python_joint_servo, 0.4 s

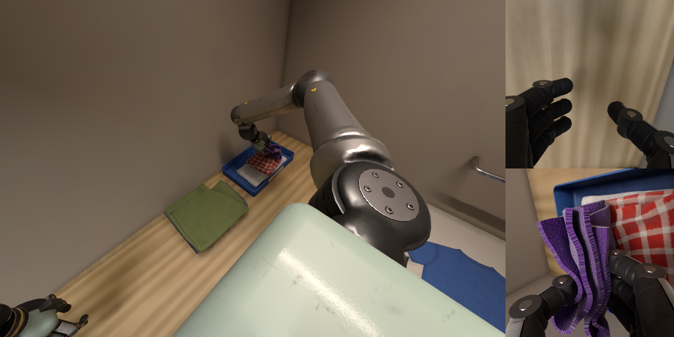R joints 99 55 -131 80 -75 -25 28, 512 -626 897, 0 -63 -78, 0 78 -63, 8, tips 0 -14 146, 23 8 147, 0 12 147, -23 8 147. L joints 99 54 -116 119 -67 -12 -27, 469 263 903, 14 0 -99, 99 -1 14, 36, tips 0 28 145, 23 -26 147, 0 -26 146, -23 -26 147. Torso joints 771. Base. Head -48 48. Camera 108 -59 1495, 44 -50 -75, -74 -67 0
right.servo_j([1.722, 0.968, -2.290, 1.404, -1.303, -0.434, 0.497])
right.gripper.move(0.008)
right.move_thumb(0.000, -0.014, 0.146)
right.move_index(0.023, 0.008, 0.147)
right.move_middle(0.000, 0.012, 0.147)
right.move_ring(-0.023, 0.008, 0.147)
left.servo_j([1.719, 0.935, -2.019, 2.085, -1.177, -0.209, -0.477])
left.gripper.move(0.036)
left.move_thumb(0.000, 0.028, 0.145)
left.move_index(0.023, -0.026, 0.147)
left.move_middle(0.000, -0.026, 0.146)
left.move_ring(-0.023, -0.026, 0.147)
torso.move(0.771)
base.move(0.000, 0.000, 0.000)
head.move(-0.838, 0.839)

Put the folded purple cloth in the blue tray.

right.servo_j([1.702, 0.947, -2.287, 1.411, -1.313, -0.445, 0.535])
right.gripper.move(0.000)
right.move_thumb(0.000, -0.008, 0.145)
right.move_index(0.023, 0.007, 0.147)
right.move_middle(0.000, 0.002, 0.143)
right.move_ring(-0.023, 0.007, 0.146)
left.move_middle(0.000, -0.027, 0.146)
head.move(-0.836, 0.838)
